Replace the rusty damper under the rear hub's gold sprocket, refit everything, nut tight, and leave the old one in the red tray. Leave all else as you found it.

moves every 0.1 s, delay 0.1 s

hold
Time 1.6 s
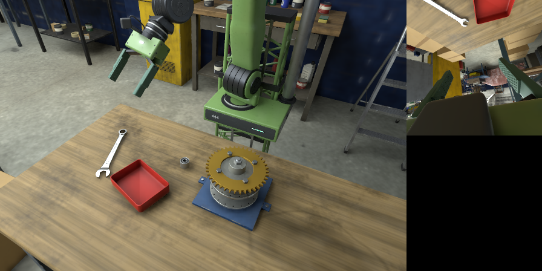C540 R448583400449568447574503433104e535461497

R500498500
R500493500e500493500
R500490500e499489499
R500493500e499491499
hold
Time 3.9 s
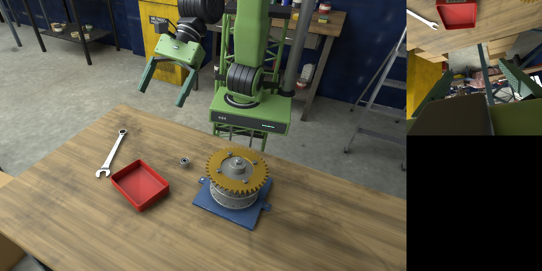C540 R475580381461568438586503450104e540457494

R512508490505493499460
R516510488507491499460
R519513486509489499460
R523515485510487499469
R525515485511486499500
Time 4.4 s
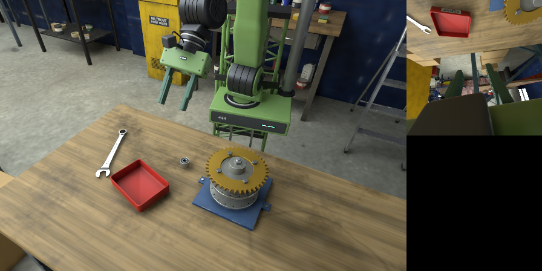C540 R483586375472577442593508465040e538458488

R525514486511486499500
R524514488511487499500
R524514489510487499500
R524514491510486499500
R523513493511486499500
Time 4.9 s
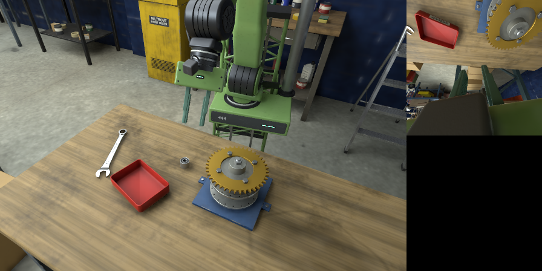C540 R498595368488588455599512496030e536460475

R522512493511486500500
R522512495511487500500
R521512496511487500500
R521511496510486500500
R520510497510486500500
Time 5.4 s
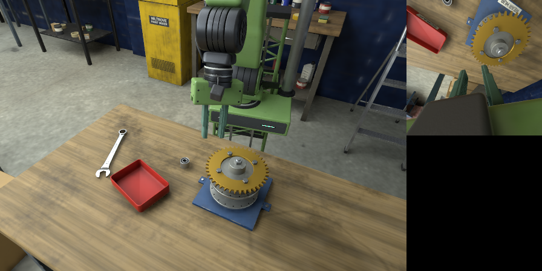C540 R509601366496596471597511522030e535462467

R520510498511487500500
R519509499511487500500
R518508500511487500500
R515506500510488500500
R513505500508490500500
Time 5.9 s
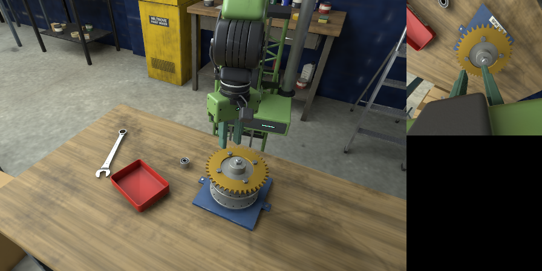C540 R519606365500600491588505547030e537465456

R509504501506493500500
R506502500504495500500
R504502500503497500500
R503501500502498500500
hold
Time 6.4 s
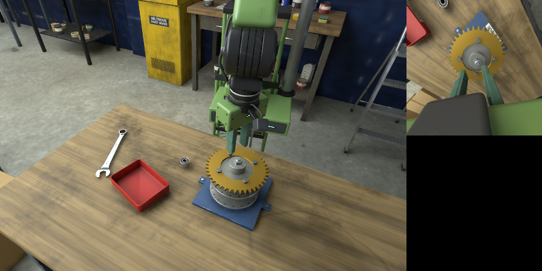C540 R523608366500600500582500557030e538466450

R500500500
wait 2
R502510501500502500497
R504520501500503500500
R504523500500503500500
R502520501
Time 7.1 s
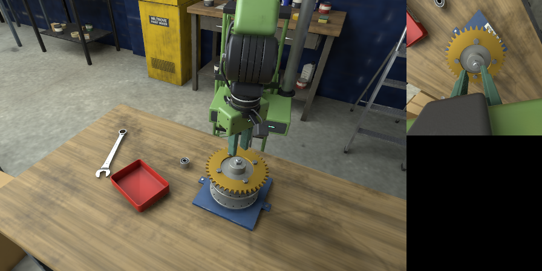C540 R524612366500600500583500555027e538468447

R501518501500501500500
R501514500
R501508500
R500504500
hold
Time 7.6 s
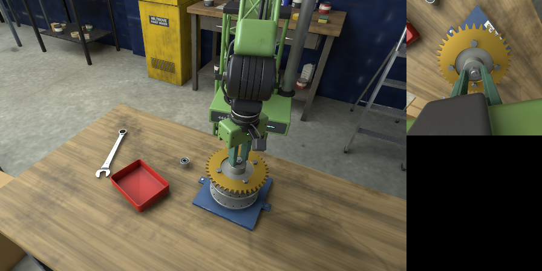C540 R525621366500600500584500554027e537470441

hold
hold
R500500500500500500473
hold
hold
hold
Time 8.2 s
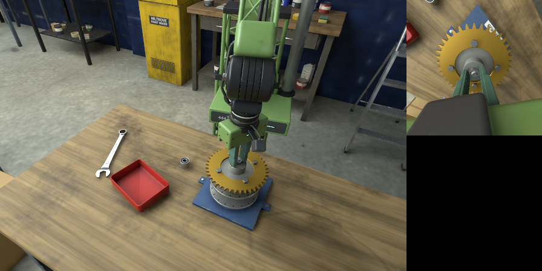C540 R525621366500600500584500554019e537470440

hold
hold
hold
hold
R500500500500483500500
R500500500500467500500
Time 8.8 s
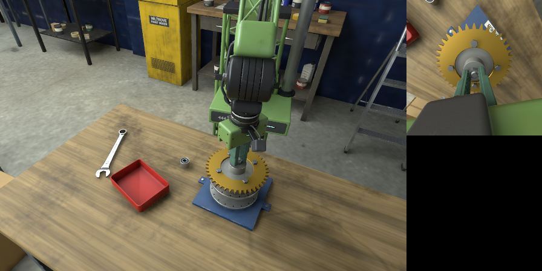C540 R525621366500600500582500557018e537470440

R500500500500462500500
R500500500500461500500
R500500500500461500500
R500500500500461500500
R500500500500461500500
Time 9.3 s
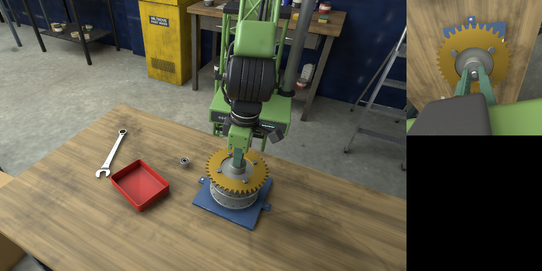C540 R525621366500600500522500597018e537470440

R500500501500461500500
R500500501500461500500
R500500501500461500500
R500500501500461500500
R500501501501461500500
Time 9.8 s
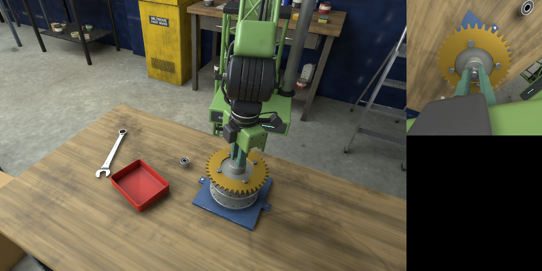C540 R525621366500600500449500586018e537470440

R500501501501461500500
R500501501500461500500
R500501501500461500500
R500501501501461500500
R500501501501461500500
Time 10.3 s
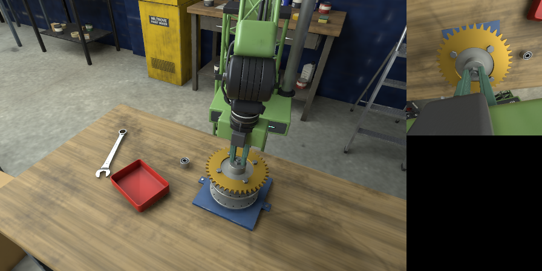C540 R525621366500600500404500528018e537470440

R500501501500461500500
R500501501500461500500
R500501501500461500500
R500501501500461500500
R500501501501461500500
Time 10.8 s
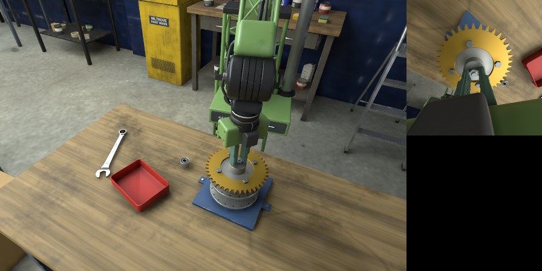C540 R525621366500600500415500448018e537470441

R499501501501461500500
R499501501500461500500
R499501501500461500500
R500501501500461500500
R500501501500461500500
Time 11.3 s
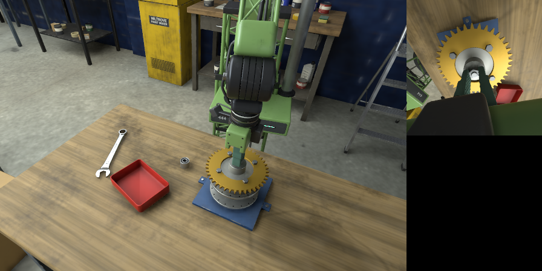C540 R525621366500600500466500406018e537470441

R499501501500461500500
R499501501500461500500
R499501501500461500500
R499501500500462500500
R499501500500475500500
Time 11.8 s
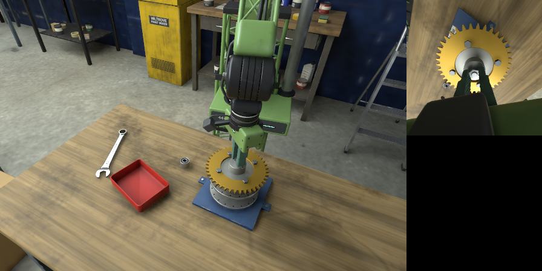C540 R525621366500600499540499408018e537470441

R499501500500491500500
hold
hold
R499501500500500501510
R499501500500500501508
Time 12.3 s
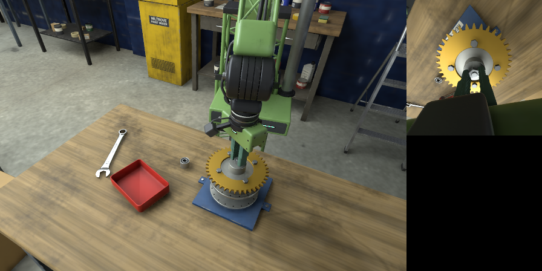C540 R525621366500600499554499416018e537470441

hold
hold
R500500500500507500500
R500500500500523500500
R500500500500535500500
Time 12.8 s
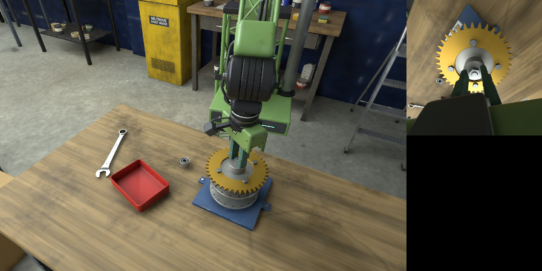C540 R525621366500600499546500411026e537470441

R500500500500539500500
R500500500500540500500
R500500500500540500500
R500500500500540500500
R500500500500540500500
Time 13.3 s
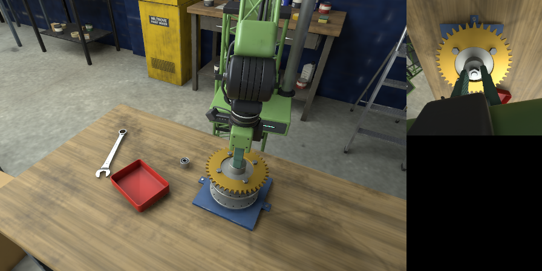C540 R525621366499600500472500404026e537470440

R500500500500540500500
R500500500500540500500
R500501500500540500500
R500500500500540500500
R500500500500540500500
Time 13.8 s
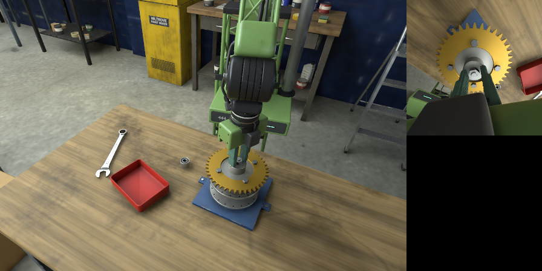C540 R525621366499600500413500451026e537470440

R500500501500540500500
R500500500500540500500
R500500500500540500500
R500500500500540500500
R500500500500540500500
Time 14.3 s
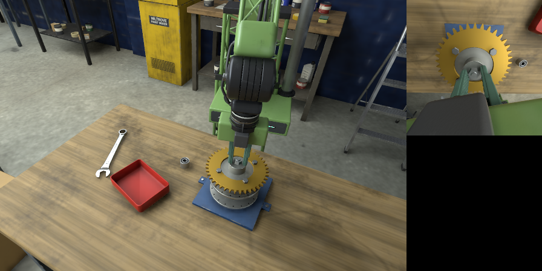C540 R525621366500600500403500526026e537470440

R500500500500540500500
R500500500500540500500
R500500500500540500500
R500500500499540500500
R500500500500540500500
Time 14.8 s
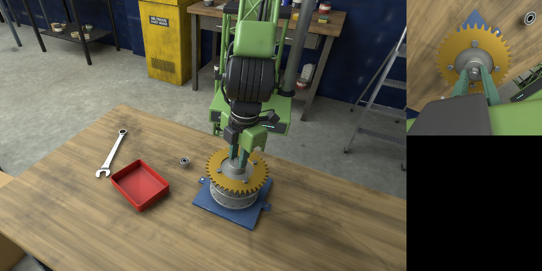C540 R525621366500600500449500586026e537470440

R501500500500540500500
R500501500500540500500
R500500501500540500500
R500500500500540500500
R500500500500540500500
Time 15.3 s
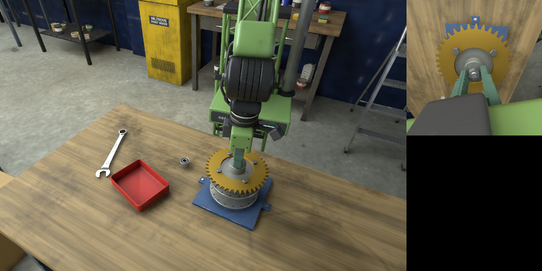C540 R525621366500600500524500597026e537470440

R500500500500540500500
R500500500500540500500
R500500500500540500500
R500500500500540500500
R500500500500540500500
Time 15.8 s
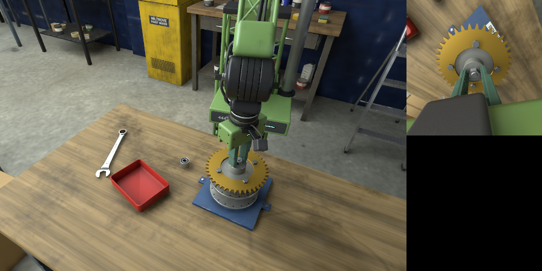C540 R525621366501600500585500552026e537470440

R500500500500540501500
R500500500500530501500
R500500500500514500500
hold
hold
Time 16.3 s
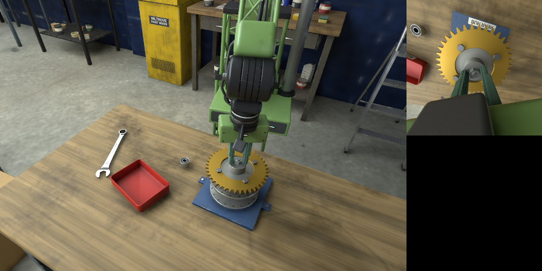C540 R525621366500600500600500504026e537470440

hold
R500500500500500500474
hold
hold
hold
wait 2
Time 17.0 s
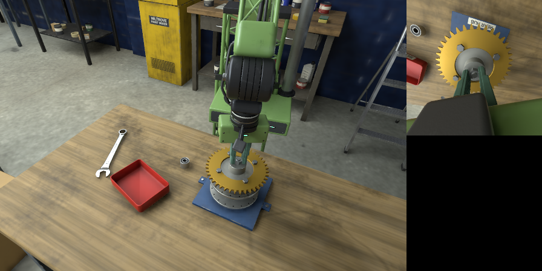C540 R525621366500600500600500504018e537470440

R500500500500491500500
R500500500500474500500
R500500500500463500500
R500500500500460500500
R500500500500460500500
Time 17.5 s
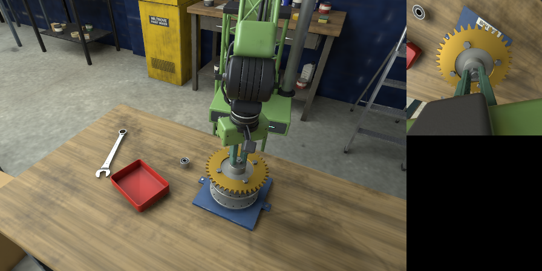C540 R525621366500600500593500537018e537470440

R500500500500460500500
R500500500500460500500
R500500500500460500500
R500500500500460500500
R500500500500460500500
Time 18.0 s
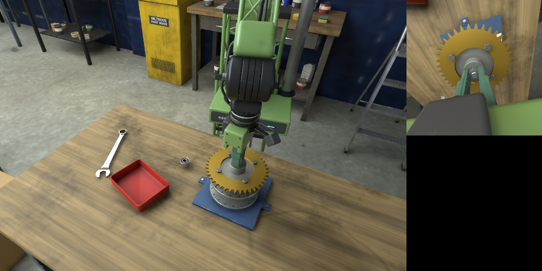C540 R525621366500600500540500591018e537470440

R501500500500460500500
R501500500500460500500
R501500501500460500500
R500500501500460500500
R500500501500460500500
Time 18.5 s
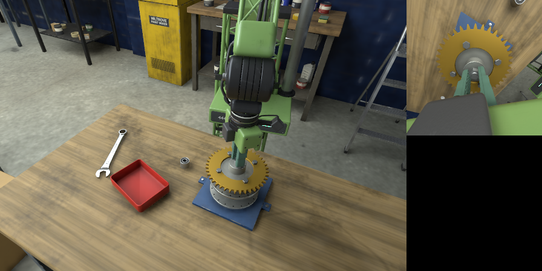C540 R525621366500600500465500594018e537470440

R501500501500460500500
R501500501500460500500
R500500501500460500500
R500500501500460500500
R500500501500460500500
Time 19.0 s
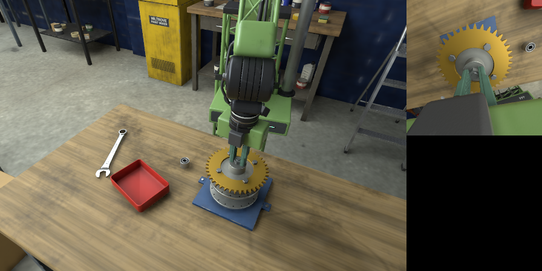C540 R525621366500600500409500542018e537470440

R500500501500460500500
R500500501500460500500
R500500501500460500500
R500500501500460500500
R499501501500460500500
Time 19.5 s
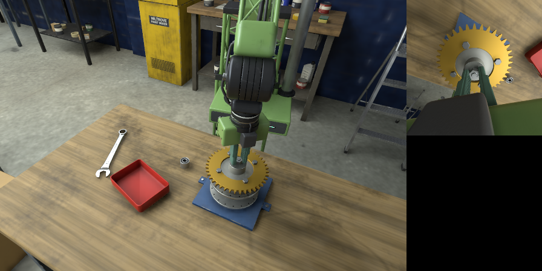C540 R525621366500600500406500467018e537470440

R499501501500460500500
R499501501500460500500
R499501501500460500500
R499501501500460500500
R499501501500460500500
